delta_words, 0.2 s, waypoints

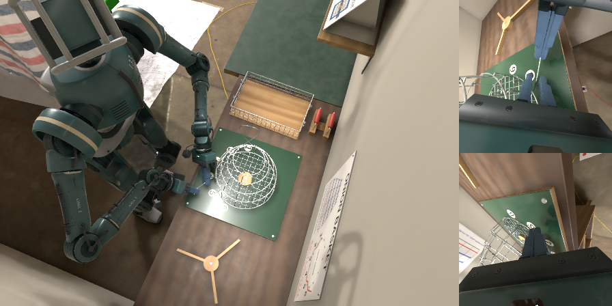R -95 1249 413, 72 70 0, -63 65 43, 0. L -55 1253 455, 9 64 -76, -55 67 50, 15. Base. Camera 1297, 3 91 42, 100 -3 0

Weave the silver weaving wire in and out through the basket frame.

R left 4 down 1 near 3 tipaway 0 L left 1 down 1 near 1 tipaway 0 close 1 B500500500
